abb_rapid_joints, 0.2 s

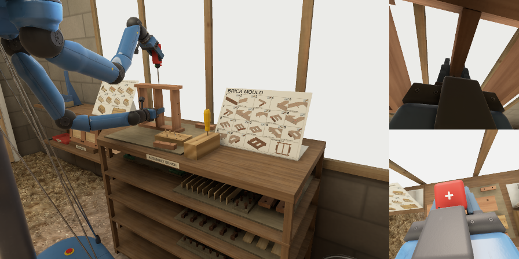R joints -32 63 76 -12 -94 13, 724 132 435, 70 19 -69, 24 -97 -2, 46. L joints -18 14 76 -91 -33 -89, 713 132 124, 97 25 0, -25 97 0, 22. Torso joints 642. Base. Camera -122 -1107 455, 63 71 -30, 74 -67 -3
T_ROB_R: MoveAbsJ [-32.0,62.9,75.9,-12.3,-93.6,12.6], vmax, fine, tool0;
T_ROB_R: g_MoveTo 46.1;
T_ROB_L: MoveAbsJ [-18.3,14.0,75.6,-90.6,-32.7,-89.3], vmax, fine, tool0;
T_ROB_L: g_MoveTo 22.1;
Set_torso [641.6];
Set_base [0.0,0.0,0.0];

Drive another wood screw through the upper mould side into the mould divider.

T_ROB_R: MoveAbsJ [-32.1,62.5,74.8,-12.6,-93.1,13.0], vmax, fine, tool0;
T_ROB_R: g_MoveTo 36.5;
T_ROB_L: MoveAbsJ [-18.4,14.2,75.4,-90.6,-33.1,-89.5], vmax, fine, tool0;
T_ROB_L: g_MoveTo 0.0;
